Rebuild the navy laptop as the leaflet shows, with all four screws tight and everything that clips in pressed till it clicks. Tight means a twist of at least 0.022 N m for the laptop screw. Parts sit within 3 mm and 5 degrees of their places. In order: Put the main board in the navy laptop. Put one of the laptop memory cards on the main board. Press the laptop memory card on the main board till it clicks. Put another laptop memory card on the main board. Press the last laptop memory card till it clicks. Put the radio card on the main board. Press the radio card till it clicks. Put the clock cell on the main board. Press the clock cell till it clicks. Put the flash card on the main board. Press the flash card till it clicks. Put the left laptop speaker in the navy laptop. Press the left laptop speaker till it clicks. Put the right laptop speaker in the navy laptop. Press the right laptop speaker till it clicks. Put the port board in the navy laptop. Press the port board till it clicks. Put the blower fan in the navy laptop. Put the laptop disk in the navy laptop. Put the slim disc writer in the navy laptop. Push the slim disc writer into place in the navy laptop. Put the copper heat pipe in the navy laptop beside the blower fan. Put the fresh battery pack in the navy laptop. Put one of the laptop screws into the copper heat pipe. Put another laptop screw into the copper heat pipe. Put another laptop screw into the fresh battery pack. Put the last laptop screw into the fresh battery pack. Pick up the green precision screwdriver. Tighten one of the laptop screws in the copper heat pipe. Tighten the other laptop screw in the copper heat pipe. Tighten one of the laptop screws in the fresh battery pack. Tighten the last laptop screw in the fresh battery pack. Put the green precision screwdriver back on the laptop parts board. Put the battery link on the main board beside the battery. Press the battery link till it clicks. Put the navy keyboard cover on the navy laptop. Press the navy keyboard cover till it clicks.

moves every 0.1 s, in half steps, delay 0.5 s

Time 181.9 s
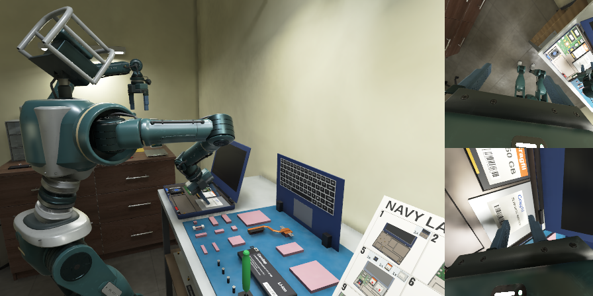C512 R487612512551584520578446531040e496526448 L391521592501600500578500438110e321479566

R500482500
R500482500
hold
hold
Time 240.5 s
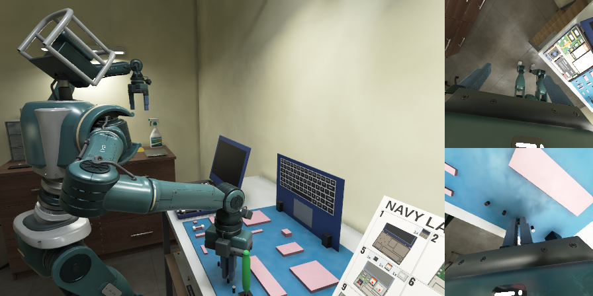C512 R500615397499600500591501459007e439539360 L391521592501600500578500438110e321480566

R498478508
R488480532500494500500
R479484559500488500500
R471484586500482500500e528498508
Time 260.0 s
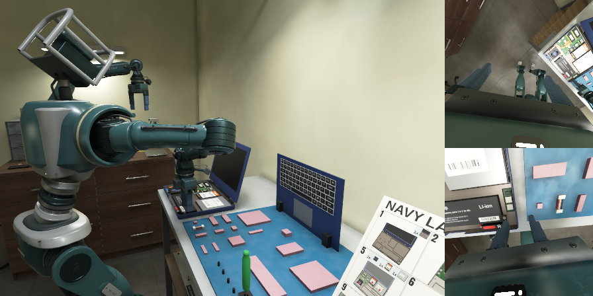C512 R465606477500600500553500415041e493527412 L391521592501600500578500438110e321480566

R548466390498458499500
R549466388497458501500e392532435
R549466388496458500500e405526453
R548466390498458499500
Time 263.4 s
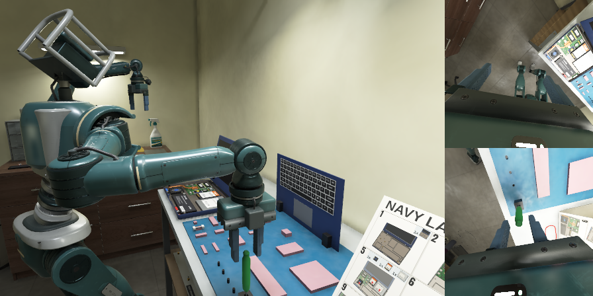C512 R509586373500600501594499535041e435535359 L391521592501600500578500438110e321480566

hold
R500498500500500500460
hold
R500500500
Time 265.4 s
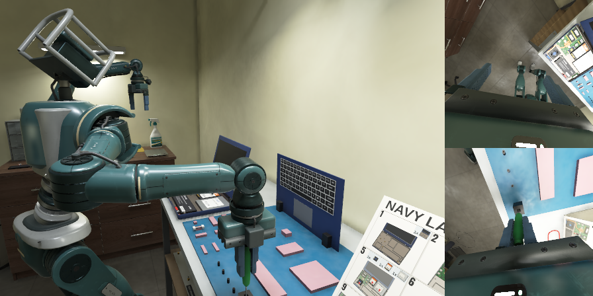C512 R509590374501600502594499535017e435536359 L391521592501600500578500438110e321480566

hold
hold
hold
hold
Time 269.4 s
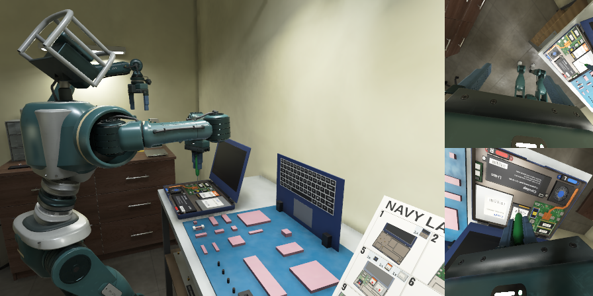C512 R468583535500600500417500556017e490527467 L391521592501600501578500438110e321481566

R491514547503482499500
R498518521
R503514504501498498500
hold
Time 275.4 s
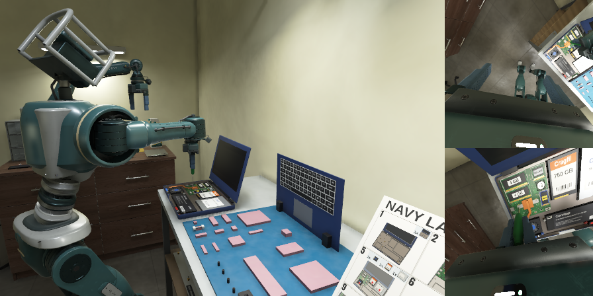C512 R459593566500600500548500413017e471532492 L391521592501600500578500438110e321480566

R502500501500376500500
R500500500500376500500
R500500500501374498500
R500500500501374498500
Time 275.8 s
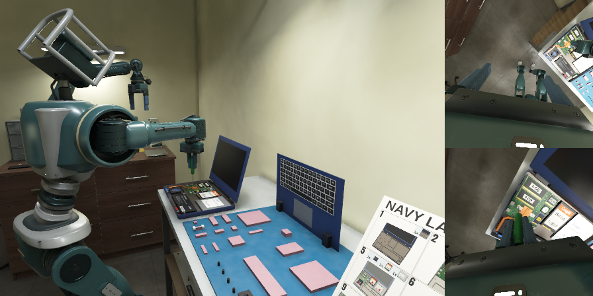C512 R460593566500600500599500484017e471532492 L391521592501600500578500438110e321480566

R502500501500374500500
R501500503500376500500
R499500502500376500500
R499500502500374500500
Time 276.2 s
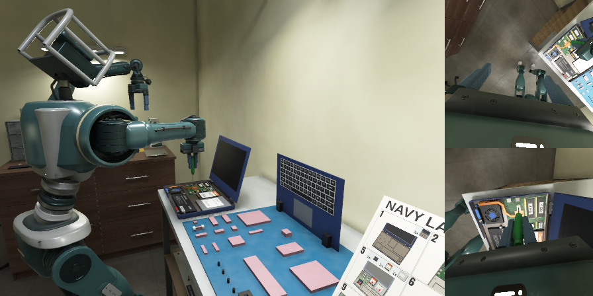C512 R460593566500600500574500567017e471532492 L391521592501600500578500438110e321480566

R499500502500374500500
R499500502500374500500
R498500499501376498500
R498500499501384498500
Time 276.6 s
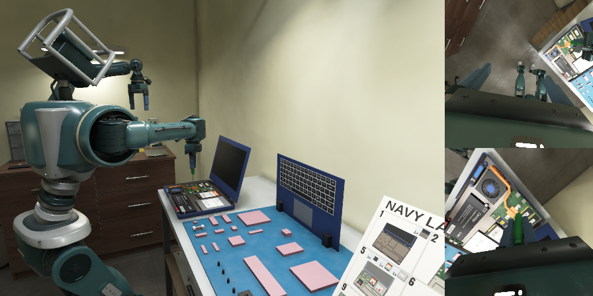C512 R460593567500600500494500600017e471532492 L391521592501600500578500438110e321480566

R500506500500424500500
R502510501500478500500
R500510500500544500500
R500506500500596500500
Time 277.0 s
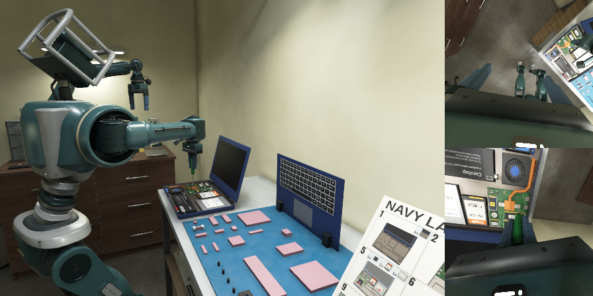C512 R460593567500600500418500557017e471532493 L391521592501600500578500438110e321480566

R500506500500622500500
R500506500500626500500
R501506498500626500500
R501506498499628502500
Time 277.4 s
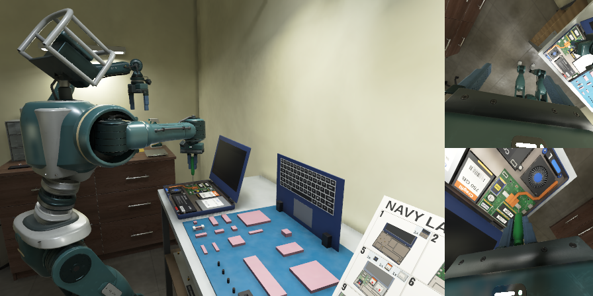C512 R460594567500600500402500521017e471533493 L391521592501600500578500438110e321480566

R501506498501628503500
R500506500500628500500
R498506499500626500500
R498506499500628500500
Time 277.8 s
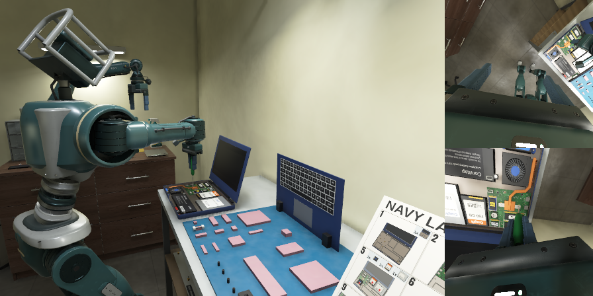C512 R460594567501600500450501587017e471533493 L391521591501600500578500438110e321480566

R500506500502628501500
R500506500502628501500
R499506502500628500500
R499506502500626500500
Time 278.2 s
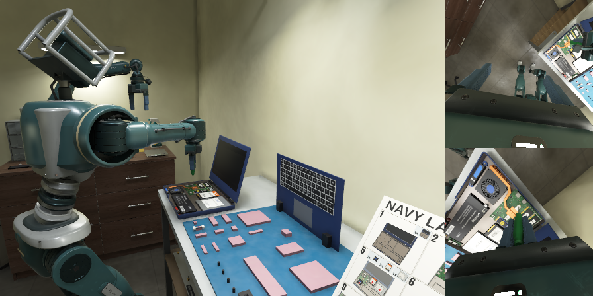C512 R460594566500600499537500593017e471533493 L391521591501600500578500438110e321480566

R499506502500626500500e500496500
R500506500502628501500
R499506502502628501500
R499506502500628500500
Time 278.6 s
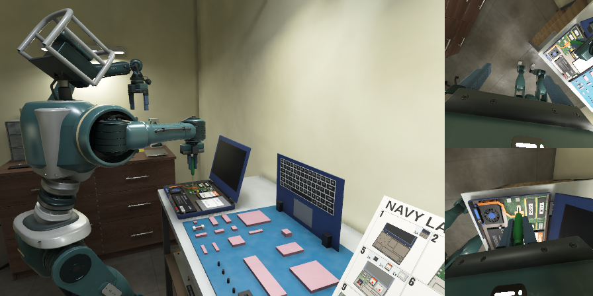C512 R460594566500600500596500529017e471533493 L391521591501600500578500438110e321480566

R499506502500628500500
R499506502500628500500
R501506503502626501500
R501504503500626500500
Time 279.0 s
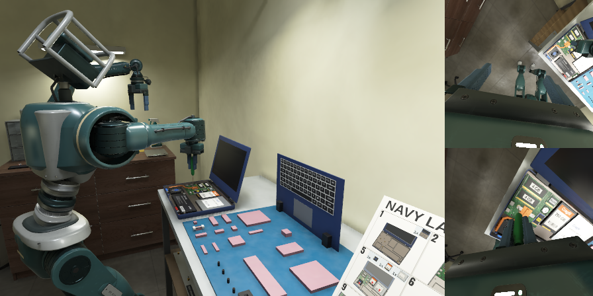C512 R460594566500600500582500443017e471532492 L391521592501600500578500438110e322481565

R501504503500628500500
R501504503500620500500
R502504501502578501500
R500504500502532501500
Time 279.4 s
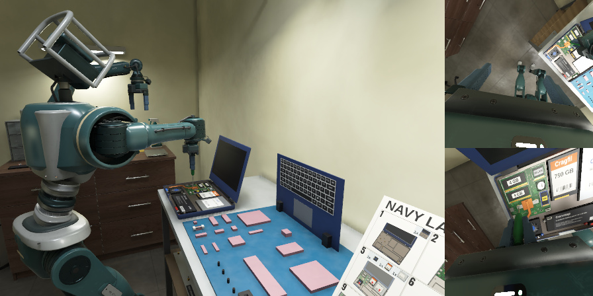C512 R459594566500600500506500400017e471532493 L391520591501600501578500438110e322481565

hold
hold
R500498500
R500494500500492500500
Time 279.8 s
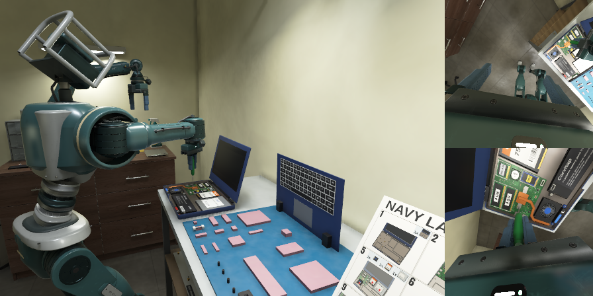C512 R459594567500600499430500429017e471532493 L391521592501600500578500438110e322481566

R500492500500452500500
R500496500501406498500
R500498500501380498500
R500500500500376500500
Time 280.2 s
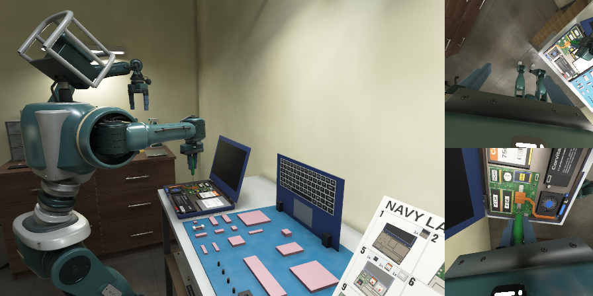C512 R459594567500600500426500433017e471532493 L391521592501600500578500438110e322481566

R500500500500376500500
R499502497500374500500
R499500497501374498500
R501500498501376498500
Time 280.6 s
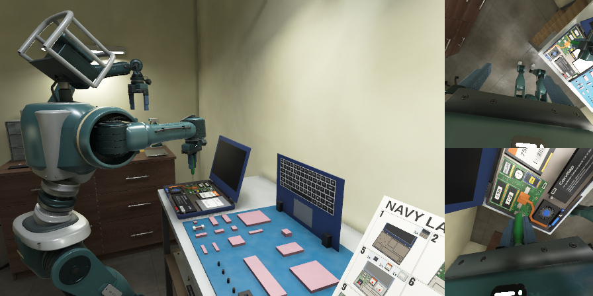C512 R460593567500600500473500404017e471532493 L391521592501600500578500438110e322481566

R502500501500376500500
R503500499500374500500
R501500498500374500500
R501500498501374498500
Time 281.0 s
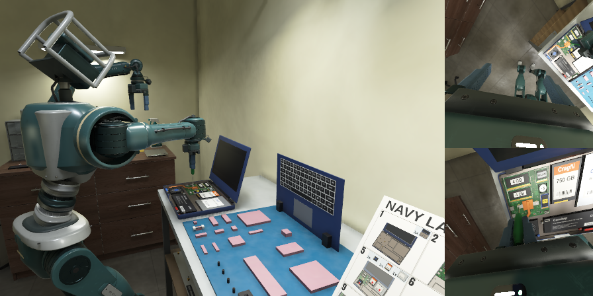C512 R459593566500600500558500419017e471532492 L391521592501600500578500438110e322481565

R502500501500376500500
R502500501500376500500
R500500500500376500500
R500500500501374498500
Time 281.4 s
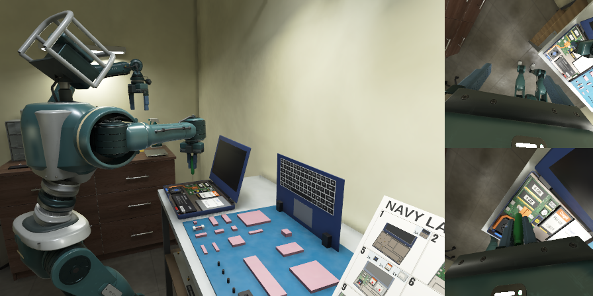C512 R460593566500600500600500495017e471532492 L391521592501600500578500438110e322481565

R502500501500374500500
R501500503500374500500
R499500502500376500500
R499500502501376498500
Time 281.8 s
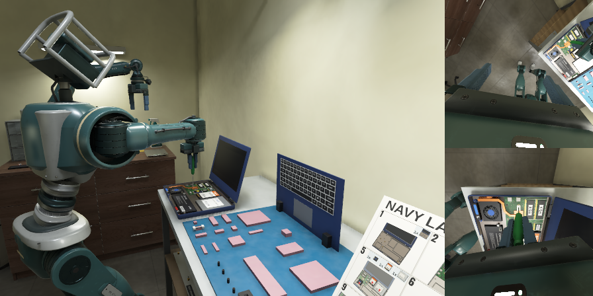C512 R460593566500600500566500575017e471533492 L391521592501600500578500438110e322481566

R500500500500374500500
R500500500500374500500
R497500501500376500500
R497502501501384498500
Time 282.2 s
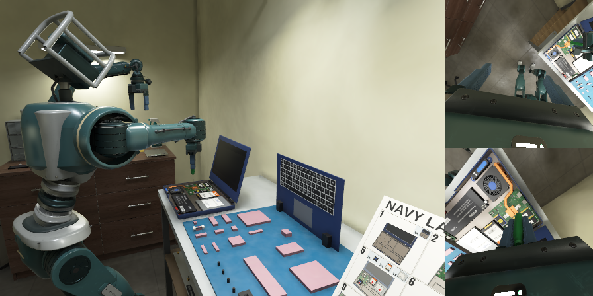C512 R460593567500600500483500598017e471533492 L391521592501600500578500438110e322481566

R499506502500424500500
R500510500500478500500
R500508500500544500500
R500506500500594500500
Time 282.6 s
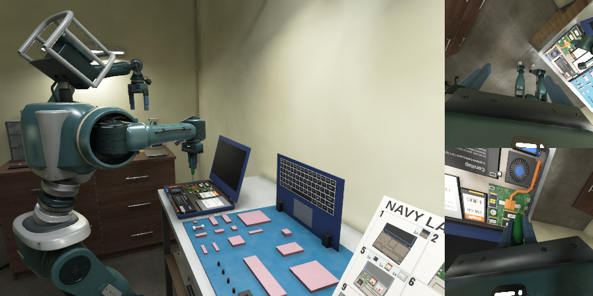C512 R460593567500600500412500548017e471533492 L391521592501600500578500438110e322481566

R502506501500620500500
R501506498500628500500
R501506498500628500500
R501506498500628500500
